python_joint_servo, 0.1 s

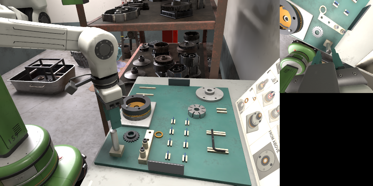R joints 88 104 -102 135 93 -71 5, 672 -212 136, 0 1 -100, 64 -77 0, 36. Torso joints 356. Base. Camera 877 -651 507, -22 83 -52, 97 21 -8
arm.servo_j([1.543, 1.821, -1.772, 2.351, 1.616, -1.246, 0.081])
arm.gripper.move(0.036)
torso.move(0.356)
base.move(0.000, 0.000, 0.000)

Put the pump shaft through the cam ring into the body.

arm.servo_j([1.547, 1.790, -1.824, 2.334, 1.557, -1.237, -0.002])
